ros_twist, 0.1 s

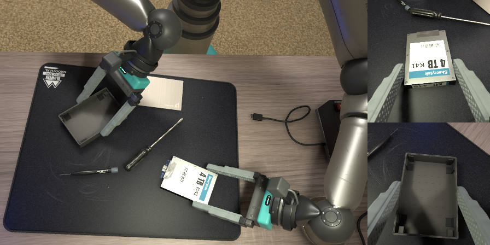R 448 69 23, 68 -13 -72, -19 -98 0, 77. L 408 338 25, 25 -80 -54, -95 -30 0, 69. Camera 584 301 632, -38 -13 -92, -63 76 16

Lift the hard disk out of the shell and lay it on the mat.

right_twist: {linear: {x: 0.000, y: 0.000, z: 0.000}, angular: {x: 0.00, y: 0.00, z: 0.00}}
right_gripper: {position: 0.080}
left_twist: {linear: {x: 0.000, y: -0.001, z: 0.003}, angular: {x: 0.00, y: 0.00, z: 0.00}}
left_gripper: {position: 0.080}
